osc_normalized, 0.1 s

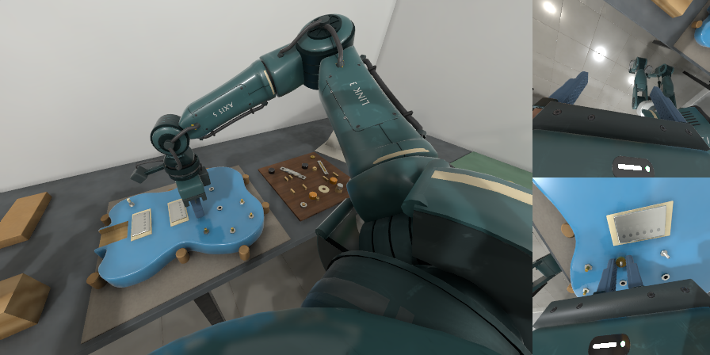R 440 -145 61, 0 1 -100, 97 -23 0, 18. L 279 369 339, 0 0 -100, 0 -100 0, 110. Base. Head -43 39. Camera 92 -59 420, 56 -53 -63, -69 -73 0

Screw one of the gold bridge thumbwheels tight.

[0.000, 0.000, 0.000, 0.000, 0.000, 0.000, 0.40, 0.000, 0.000, 0.000, 0.000, 0.000, 0.000, -1.00, 0.000, 0.000, 0.000, 0.000, 0.000]
